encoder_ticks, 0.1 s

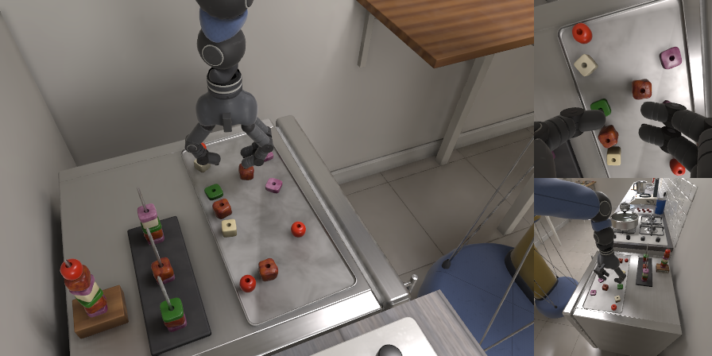R joints 98 33 -115 87 -69 7 -23, 858 -242 928, 2 0 -100, -97 23 -1, 40, tips 0 -32 159, 15 30 160, -15 31 161. Torso joints 777. Camera 971 361 1548, -20 -64 -74, -95 31 -1
3164,2429,734,3038,1265,2124,1782,40,0,-32,159,15,30,160,-15,31,161,777

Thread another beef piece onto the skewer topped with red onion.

3156,2458,734,3078,1268,2107,1816,41,0,-33,159,15,30,160,-15,31,161,777
